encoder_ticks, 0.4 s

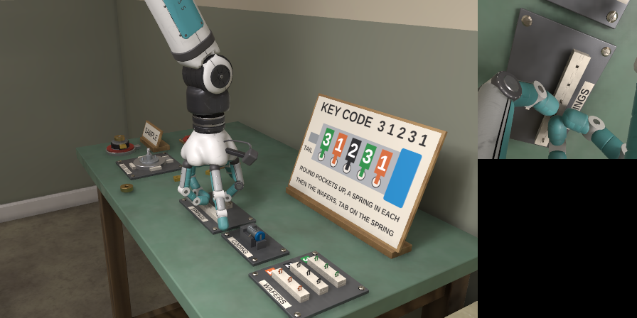R joints -2 61 90 0 30 -137, 620 22 27, 0 0 -100, -76 66 0, 9, tips 0 -12 133, 111 -36 131, 8 10 132, -7 10 133, -113 -37 129. Torso joints 807. Base. Camera 173 -657 426, 57 74 -36, 80 -61 0
2023,2739,3070,2048,2384,491,9,0,-12,133,111,-36,131,8,10,132,-7,10,133,-113,-37,129,807,0,0,2048

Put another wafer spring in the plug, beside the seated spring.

2026,2742,3072,2048,2380,489,9,0,-13,133,113,-37,129,8,11,132,-7,10,133,-112,-36,130,807,0,0,2048
